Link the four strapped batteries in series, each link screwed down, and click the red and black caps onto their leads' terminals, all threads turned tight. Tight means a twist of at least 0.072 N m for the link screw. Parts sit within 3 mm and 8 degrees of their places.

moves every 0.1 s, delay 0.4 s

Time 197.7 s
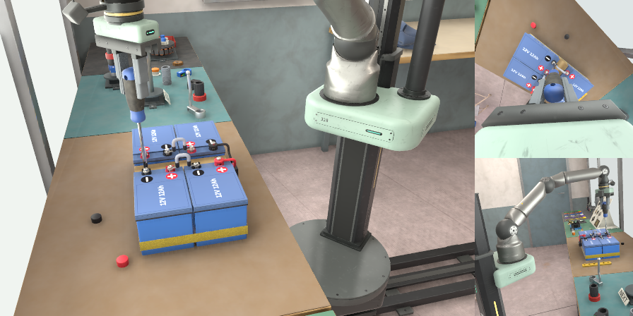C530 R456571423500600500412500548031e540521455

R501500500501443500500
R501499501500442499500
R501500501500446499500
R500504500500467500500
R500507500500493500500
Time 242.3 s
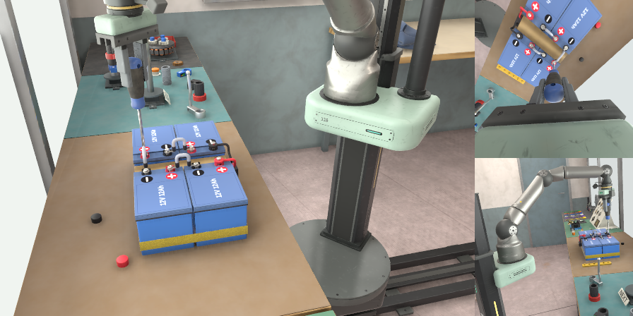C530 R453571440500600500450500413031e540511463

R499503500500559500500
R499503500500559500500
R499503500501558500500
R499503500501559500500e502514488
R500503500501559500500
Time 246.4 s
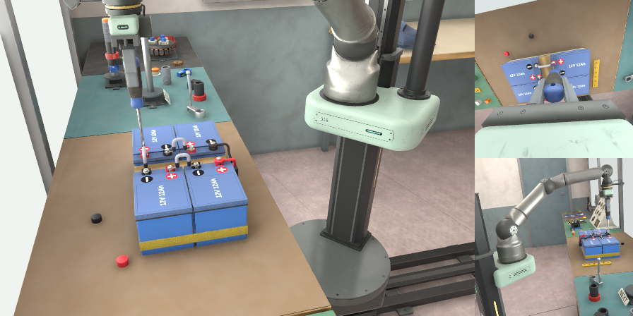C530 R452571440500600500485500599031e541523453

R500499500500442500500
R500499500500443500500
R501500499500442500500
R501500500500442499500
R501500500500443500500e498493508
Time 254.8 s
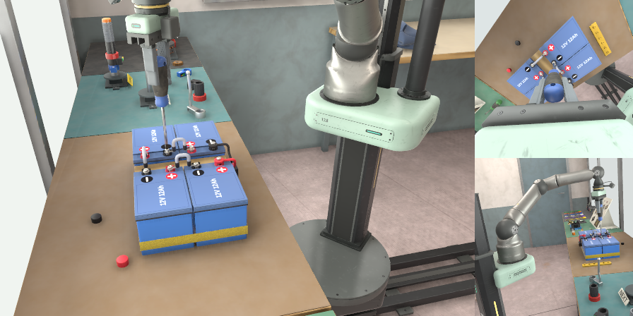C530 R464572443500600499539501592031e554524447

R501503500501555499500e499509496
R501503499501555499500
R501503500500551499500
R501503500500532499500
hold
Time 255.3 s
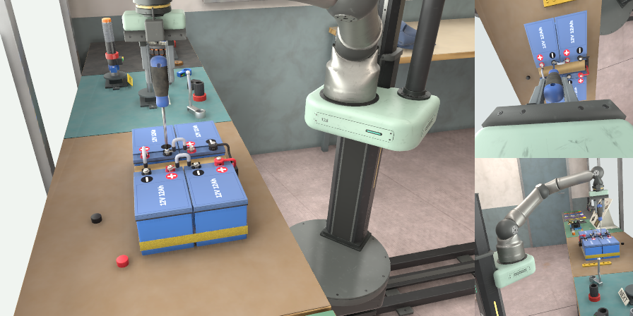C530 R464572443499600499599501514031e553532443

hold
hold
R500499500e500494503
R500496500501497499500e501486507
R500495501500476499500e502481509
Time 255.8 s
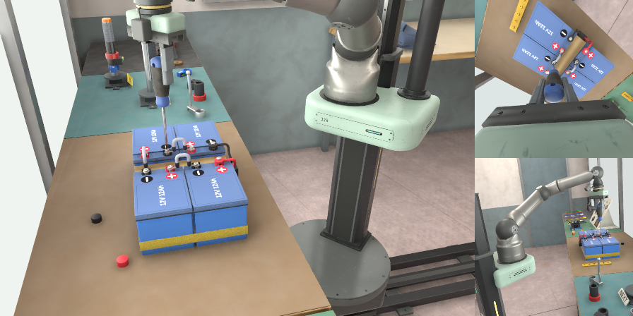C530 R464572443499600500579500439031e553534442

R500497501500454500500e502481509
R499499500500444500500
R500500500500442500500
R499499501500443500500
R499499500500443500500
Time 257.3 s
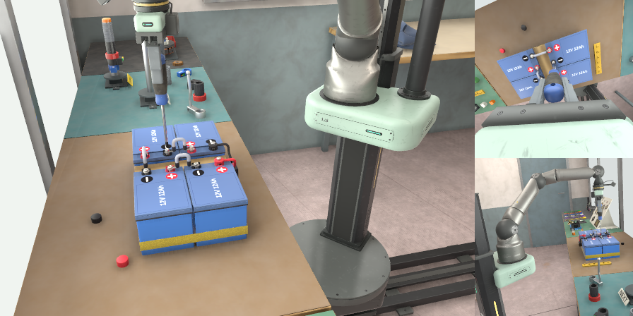C530 R464571443500600500488500599031e554513454

R501500499500443499500
R501500499500442500500e497490512
R501499500500442500500
R501500500500443500500
R500499501500443500500e496493511
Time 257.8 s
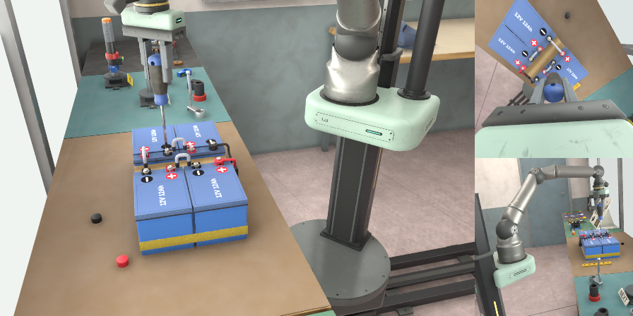C530 R464571443500600501406500534031e552506462

R501500500500446499500
R500504499500467499500
R500506500500493500500
R500505500500523500500
R500503500500546500500
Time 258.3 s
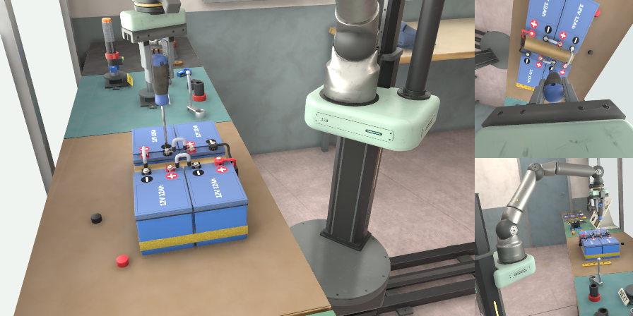C530 R464570443499600500427500432031e550501469

R499503500500556500500e506511482
R500503499500558500500
R500503499501559500500
R500503500501559500500
R500503500500559500500
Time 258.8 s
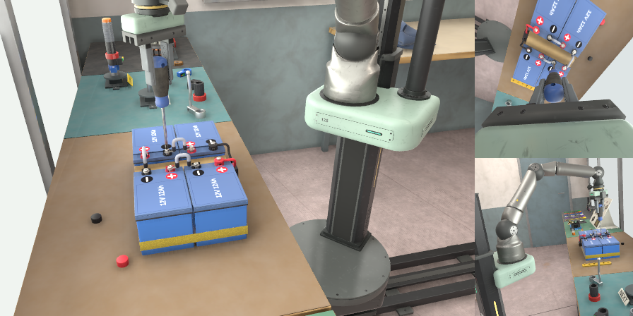C530 R464572443500600500423500436031e550501468

R500503501500559500500
R500503500501559500500
R500503500501559500500
R500503500501559500500e503519483
R500503501501558500500
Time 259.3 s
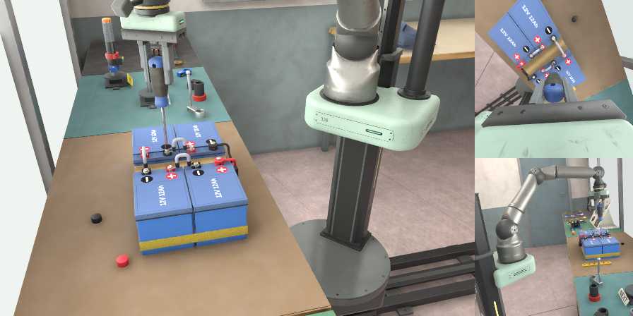C530 R464572443500600499408500540031e552507460

R501503500501558500500
R501503501501559500500
R501503500501559500500
R501503500501559500500
R501503500501559500500e500520488
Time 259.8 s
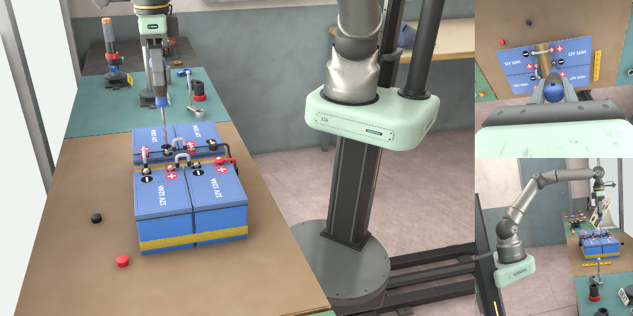C530 R464572443500600499494501600031e554515453

R501503500501559500500
R501503500501559499500
R501503500501559499500
R501503499501559500500
R502503499501555500500e499517491
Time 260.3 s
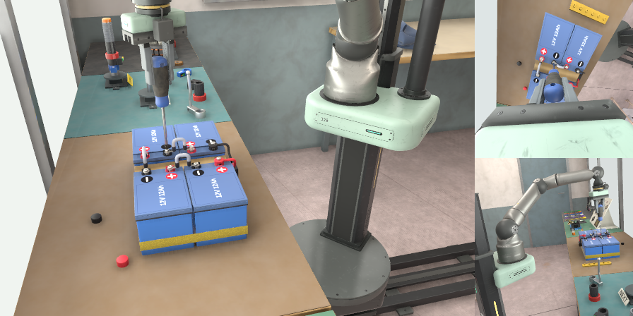C530 R464572443500600499581501559031e554523447

R501503499501534499500
R501503500500512499500
R501503500
hold
R500502499501501499500
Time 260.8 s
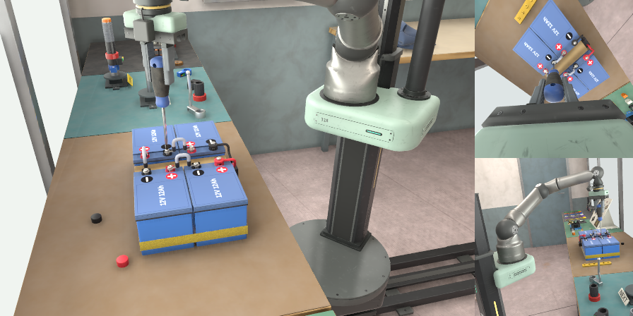C530 R464572443499600500585500447031e554531443

R501499500
R501496500500496499500
R501495500500476500500
R500497501500454500500
R499499501500444500500
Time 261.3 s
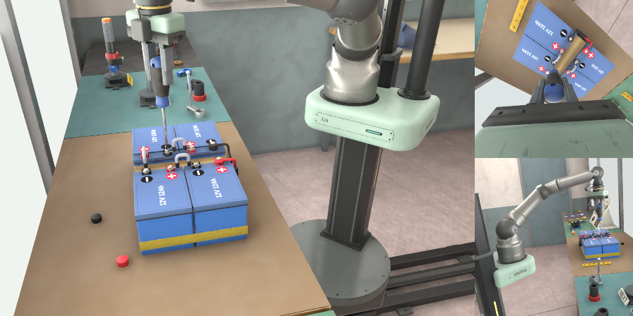C530 R464572443499600500579500438031e553532443

R499500500501443500500e501489506
R499500500501443500500
R500500500500442500500
R499499501500442500500
R499499500500443500500e500487508
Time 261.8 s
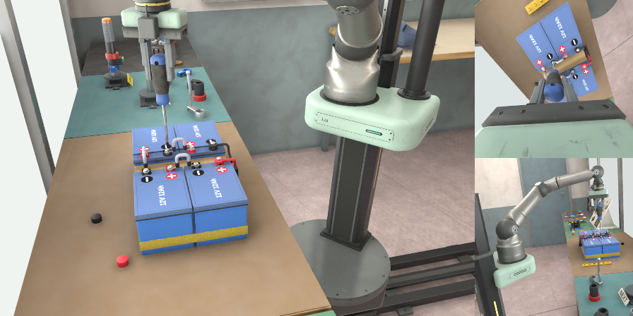C530 R464571443500600500600500492031e554527445

R499500499500443500500
R499500499500443500500
R500499499500442500500
R500499499500442500500
R500500499500443500500
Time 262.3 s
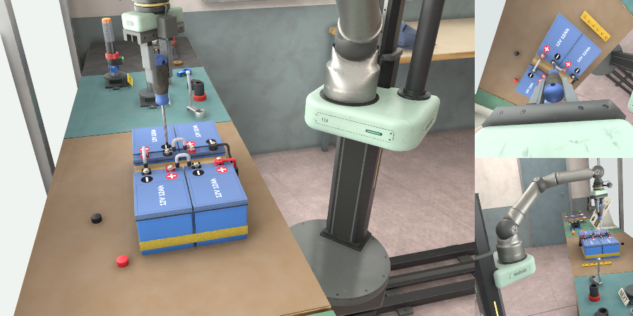C530 R464571443500600501552499585031e554519450

R500500500500443500500e497489511
R500500500500442499500
R500500499500442499500
R501499499500443500500
R501499500500443500500
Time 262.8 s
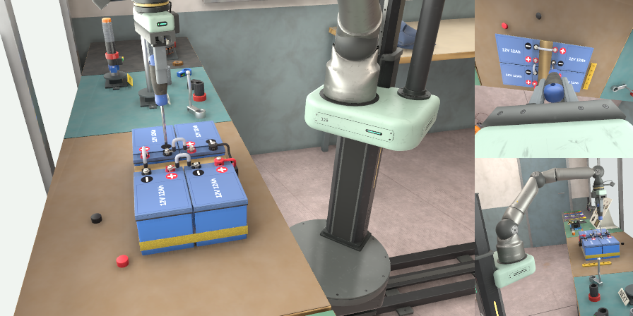C530 R464571443500600501447499585031e554511456

R501500500500442500500
R500500500500442499500
R501499500500443499500
R501500500500447500500e497493510
R501504500500467500500
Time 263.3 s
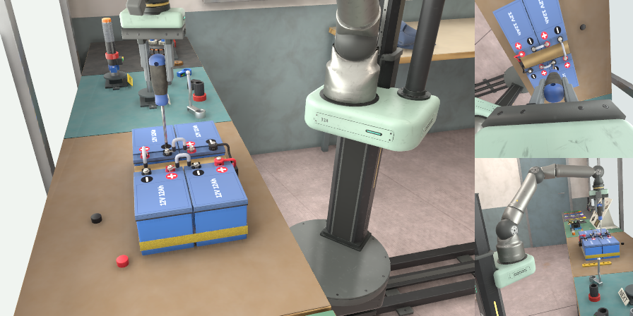C530 R464571442500600501400500491031e552505464

R500507500500492500500
R499505500500523500500
R499503500500547500500
R499503499501556500500
R499503500500558500500
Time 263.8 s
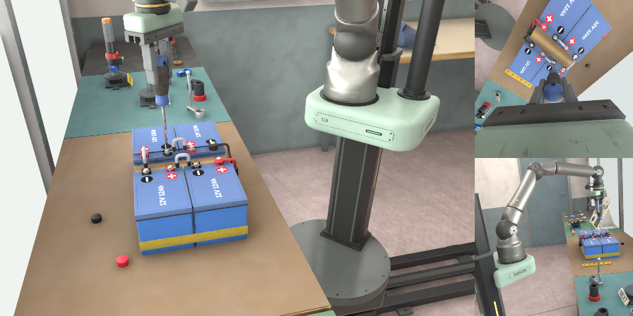C530 R464571442500600500449500414031e550500470

R500503500500559501500
R500503500501559501500
R499503500501559500500
R499503501500559500500e504516482
R500503501501559500500
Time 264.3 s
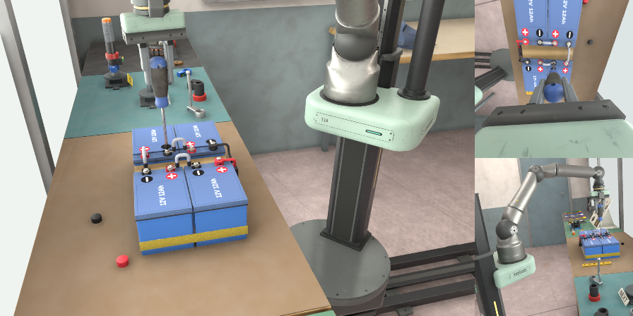C530 R464572442501600500407500464031e551504465

R500503500501559500500
R500503501501559500500
R501503500501559500500
R501503500501558500500
R501503500501558500500
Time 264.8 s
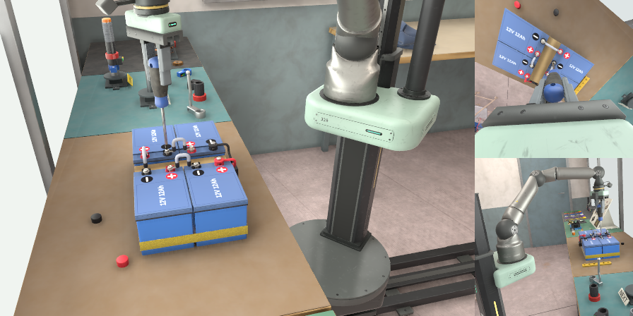C530 R464572443500600499426501568031e553511457

R501503500501559500500e501520486
R501503500501559500500
R501503500501559499500
R501503500501559499500
R501503500501559500500
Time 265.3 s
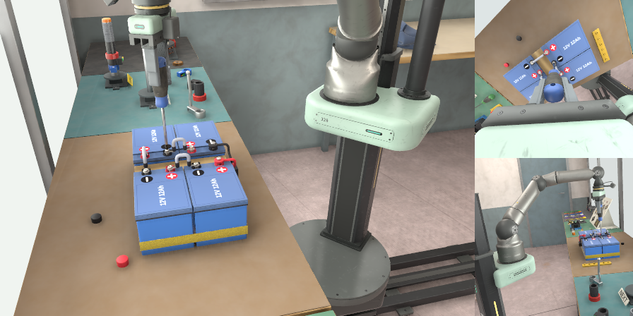C530 R464572443500600499537501593031e554518451

R502503500501559500500
R501503499500559500500e498518491
R501503499500554499500
R501503499501534499500
hold
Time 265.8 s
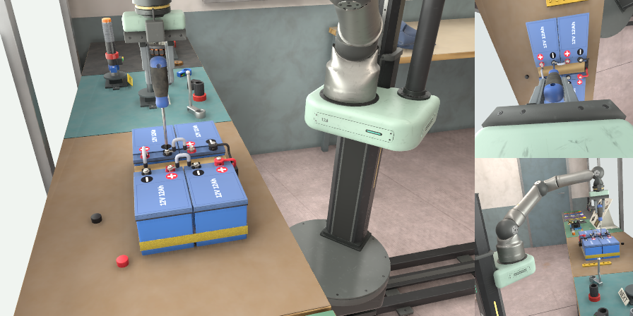C530 R464572443500600500598500519031e554526445

hold
R501503500500501499500
hold
R501502499
R500499499
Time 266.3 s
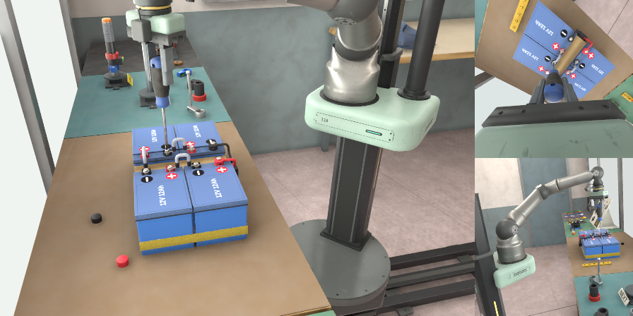C530 R464572443499600500579501439031e553532443

R500496500500497499500
R501495500500476499500
R500497500500454500500
R499499501500444500500e502489505
R500500501500442500500
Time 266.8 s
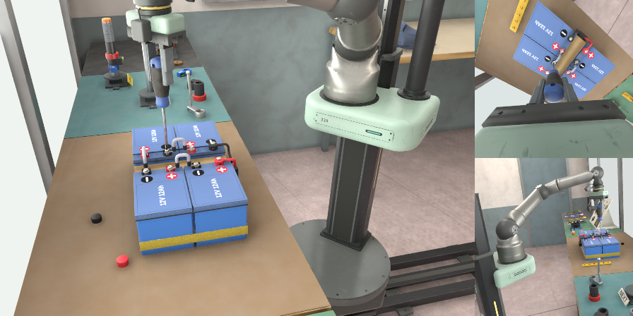C530 R464572443500600500579501438031e553532443

R499500500500443500500
R499499500500443500500
R499499500500442500500
R499500500500442500500e501487508
R499500500500443500500
